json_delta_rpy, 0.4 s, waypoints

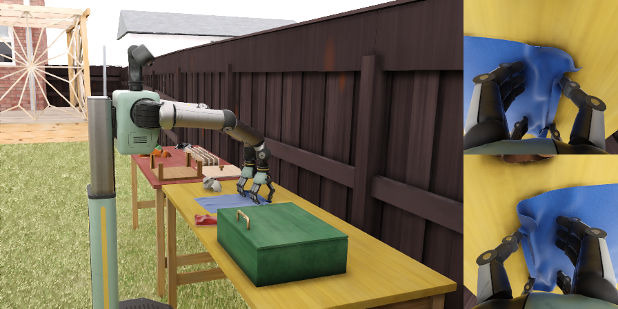R 661 -74 18, -1 0 -100, -100 -6 1, 56, tips 0 -40 145, 23 33 147, 0 34 147, -23 33 147. L 648 72 17, -2 0 -100, 100 7 -2, 59, tips 0 41 144, 23 -35 146, 0 -35 146, -23 -36 146. Base. Camera -209 -2018 634, 33 93 -18, 94 -34 1

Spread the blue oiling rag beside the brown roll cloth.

{"right": {"position": {"x": 3.2, "y": 2.8, "z": -3.1}, "rotation": {"roll": 0.0, "pitch": 0.1, "yaw": 0.3}, "grip": 0.39, "thumb": {"thumb_x": 0.0, "thumb_y": 3.0, "thumb_z": -0.1}, "index": {"index_x": 0.0, "index_y": -5.0, "index_z": 0.0}, "middle": {"middle_x": 0.0, "middle_y": -5.3, "middle_z": 0.0}, "ring": {"ring_x": 0.0, "ring_y": -4.4, "ring_z": 0.0}}, "left": {"position": {"x": 3.9, "y": -2.1, "z": 0.0}, "rotation": {"roll": -0.1, "pitch": 0.2, "yaw": -0.2}, "grip": 0.40, "thumb": {"thumb_x": 0.0, "thumb_y": -4.2, "thumb_z": 0.0}, "index": {"index_x": 0.0, "index_y": 3.0, "index_z": 0.0}, "middle": {"middle_x": 0.0, "middle_y": 3.5, "middle_z": 0.0}, "ring": {"ring_x": 0.0, "ring_y": 4.1, "ring_z": 0.0}}}
